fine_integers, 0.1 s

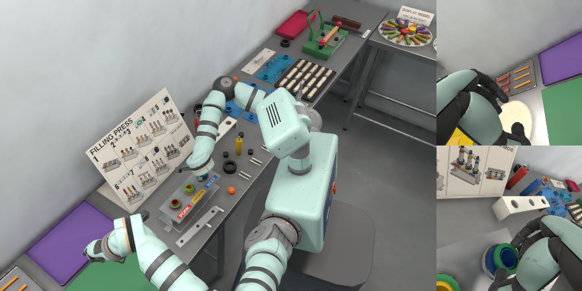R 412 -50 103, 1 5 -100, 22 -97 -5, 21, tips 13 16 90, 14 63 91, 5 37 61. L 452 440 334, 0 0 -100, -97 -26 0, 21, tips 14 -16 90, 14 -62 92, 5 -37 63. Base. Camera 59 691 1181, 24 -62 -75, -93 -36 0
41167,-4995,10325,-30702,-3492,-221,2059,1334,1649,9040,1366,6278,9128,536,3660,6105,45225,43958,33401,-24934,19104,-27,2084,1386,-1611,9025,1376,-6229,9176,485,-3679,6258,0,0,0

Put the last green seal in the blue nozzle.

41210,-5023,10738,-30706,-3494,-212,2508,1234,1250,9039,1316,6680,9127,538,3661,6074,45212,43971,33407,-24928,19102,-6,2059,1383,-1633,9110,1379,-6234,9172,486,-3680,6269,-7,-7,1
